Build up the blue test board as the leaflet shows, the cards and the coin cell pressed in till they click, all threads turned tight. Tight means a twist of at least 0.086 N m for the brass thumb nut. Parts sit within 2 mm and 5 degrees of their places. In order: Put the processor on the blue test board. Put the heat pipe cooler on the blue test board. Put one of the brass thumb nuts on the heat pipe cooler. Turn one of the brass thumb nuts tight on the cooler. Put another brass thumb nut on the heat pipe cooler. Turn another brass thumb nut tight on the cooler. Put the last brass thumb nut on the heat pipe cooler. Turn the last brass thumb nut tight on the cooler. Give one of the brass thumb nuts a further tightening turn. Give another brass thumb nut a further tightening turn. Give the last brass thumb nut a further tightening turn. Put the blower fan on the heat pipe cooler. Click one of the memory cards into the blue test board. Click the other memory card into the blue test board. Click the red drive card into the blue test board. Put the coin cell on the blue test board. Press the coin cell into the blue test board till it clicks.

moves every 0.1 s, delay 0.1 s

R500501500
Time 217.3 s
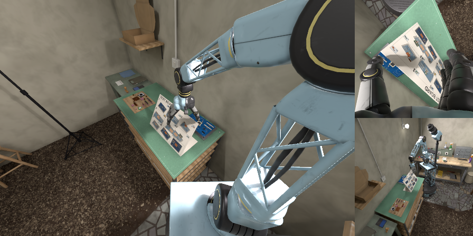C548 R511636372501600500400501500153t500408676i530590678m500590678r470590678e550507282 E499548

E506500
E523499
E548498
E577496
E606495
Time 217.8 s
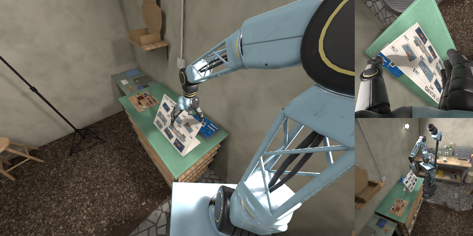C548 R521636370501600500400501507153t500408676i530590678m500590678r470590678e554507278 E503547

E631494
E653493
E669492
E679491
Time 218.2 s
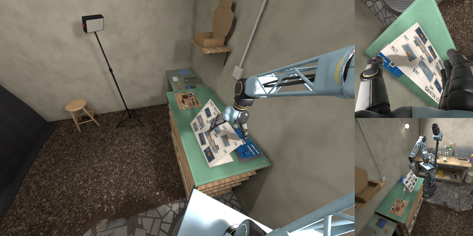C546 R584636345501600500414501552153t500408676i530590678m500590678r470590678e571507248 E531546

E683491
E680491
E672492
E657493
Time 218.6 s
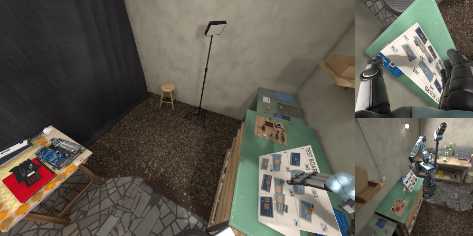C544 R641637258501600500471501596153t500408676i530590678m500590678r470590678e566508195 E573544

E637494
E612495
E583496
E552497
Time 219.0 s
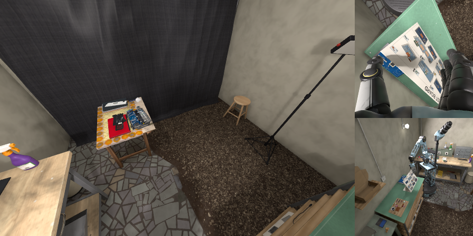C543 R633638172500600499531501595153t500408676i530590678m500590678r470590678e535509163 E608543

hold
hold
hold
hold
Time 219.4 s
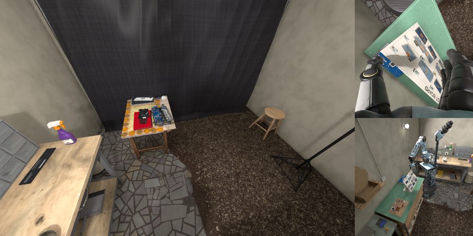C542 R621638150500600499547501588153t500408676i530590678m500590678r470590678e523509158 E618542

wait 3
E490501
E471502
E442504
E411505
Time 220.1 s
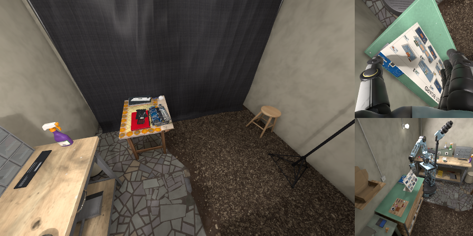C543 R625638156500600499543501590153t500408676i530590678m500590678r470590678e527509159 E615542

E382507
E357508
E339509
E327510
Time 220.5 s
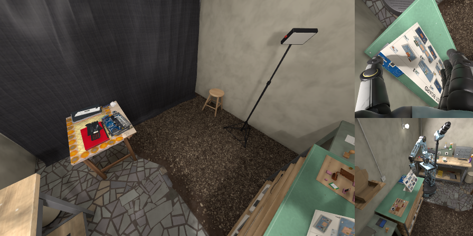C544 R644637221500600499497501600153t500408676i530590678m500590678r470590678e555508179 E588544

E323510
E326510
E338509
E356508
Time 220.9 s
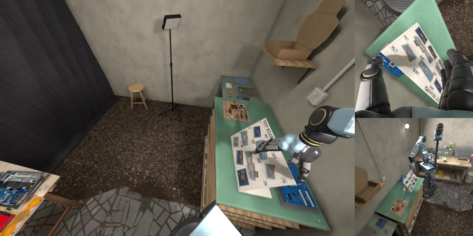C547 R613636317501600500432501573153t500408676i530590678m500590678r470590678e573507227 E547546

E381507
E411505
E444503
hold
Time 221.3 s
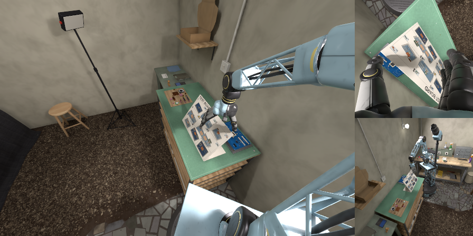C548 R558636360501600500406501533153t500408676i530590678m500590678r470590678e565507262 E519548

hold
hold
hold
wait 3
R500497500e499496499
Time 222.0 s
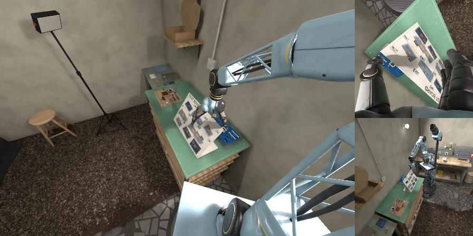C548 R549636364501600500404501527153t500408676i530590678m500590678r470590678e563507266 E515548

R500490500e499489499
R500482500e499481498
R500476500e499477497
R500473500e498476496
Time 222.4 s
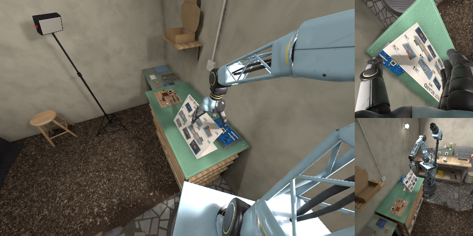C548 R549635364501600500404501527153t500408676i530590678m500590678r470590678e562508266 E515548

R500475500e499477497
R500478500e499478498
R501481500e500478500
R500482500e501478501
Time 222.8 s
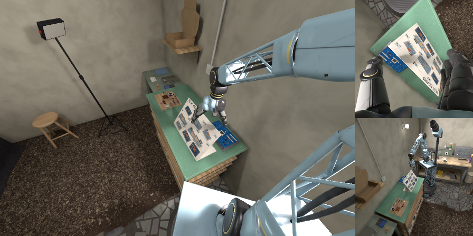C548 R549634364501600500404501527153t500408676i530590678m500590678r470590678e562507265 E515548

R500488499e502480503
hold
hold
hold
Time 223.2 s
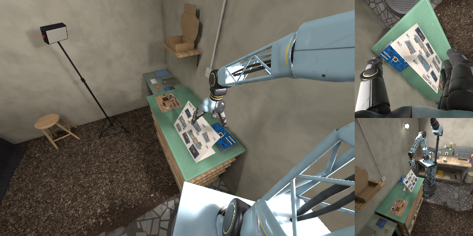C548 R549636363501600500404501526153t500408676i530590678m500590678r470590678e563507267 E515548

hold
hold
hold
B500500502
B500500507
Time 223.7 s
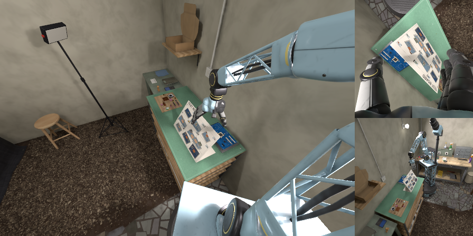C548 R549636363501600500404501527153t500408676i530590678m500590678r470590678e563507266 E515548

B500500513
B500500520
B500500526
B500500532
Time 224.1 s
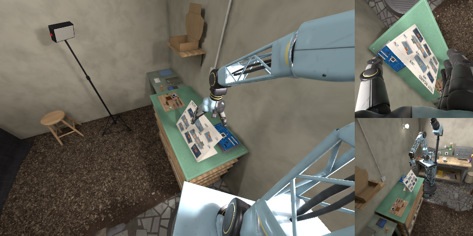C548 R549636363501600500404501527153t500408676i530590678m500590678r470590678e563507266 E515548

R499501500 B500500537
B500500543
B500500548
B500500553
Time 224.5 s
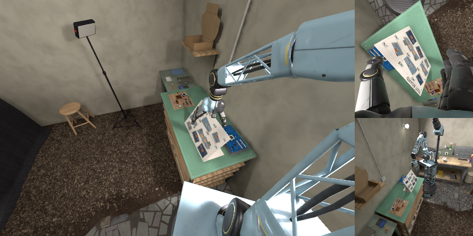C548 R549636363501600500404501527153t500408676i530590678m500590678r470590678e563507266 E515548

B500500558
B500500563
R499500500 B500500568
B500500571
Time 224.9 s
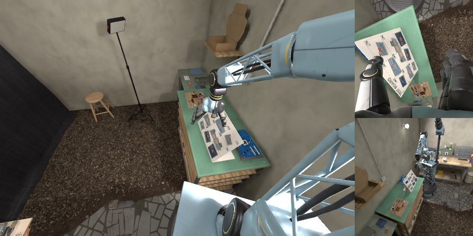C548 R549636363501600500404501527153t500408676i530590678m500590678r470590678e564507266 E515548

B500500575
B500500578
B500500581
B500500583
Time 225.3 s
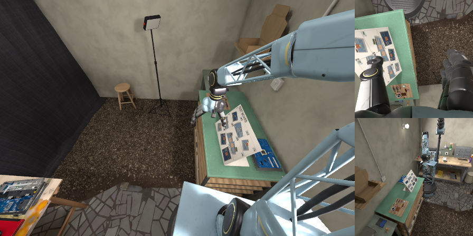C548 R548636364501600500404501527153t500408676i530590678m500590678r470590678e564507266 E515548

B500500585
B500500586
B500500587
B500500588
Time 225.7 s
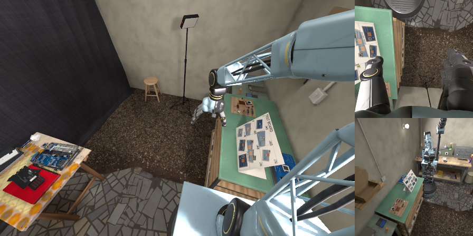C548 R548636364501600500404501527153t500408676i530590678m500590678r470590678e564507266 E515548

B500500588
B500500587
B500500586
B500500586
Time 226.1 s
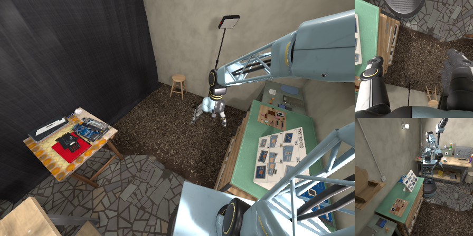C548 R548636364501600500404501527153t500408676i530590678m500590678r470590678e564507266 E515548

B500500584
B500500582
B500500579
B500500577
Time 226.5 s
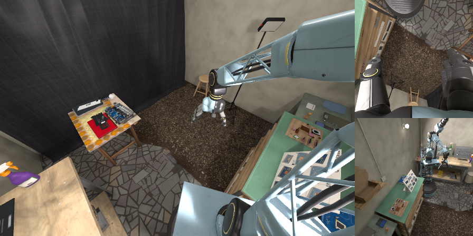C548 R548636364501600500404501527153t500408676i530590678m500590678r470590678e564507266 E515548

B500500573
B500500569
B500500565
B500500561
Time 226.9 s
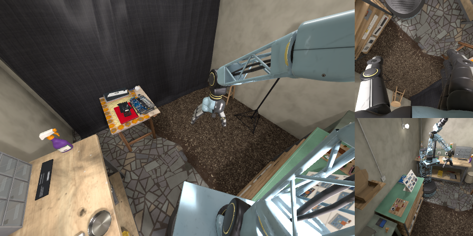C548 R548636364501600500404501527153t500408676i530590678m500590678r470590678e564507266 E515548

B500500556
B500500551
R501501500 B500500546
B500500540
